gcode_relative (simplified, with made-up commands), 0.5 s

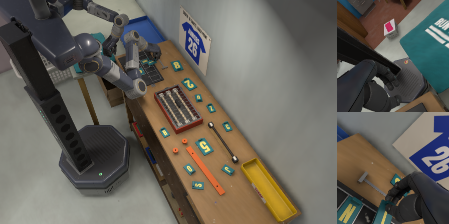R 529 -134 68, 3 -11 -99, 95 -32 6, 2, tips 15 38 124, 24 55 126, 6 55 125, -11 43 56, -22 42 51. L 367 75 80, 11 -5 -99, 94 -33 12, 16, tips 15 -31 125, 24 -62 125, 7 -62 125, -10 -40 66, -22 -39 60. Base. Camera -328 -1104 1243, 43 42 -80, 70 -71 0

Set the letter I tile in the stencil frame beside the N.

T1 G91 G1 X-9.7 Y19.8 Z-22.2 A-0.7 B-0.4 C-0.1 S0.0
T2 G91 G1 X-0.1 Y31.8 Z2.7
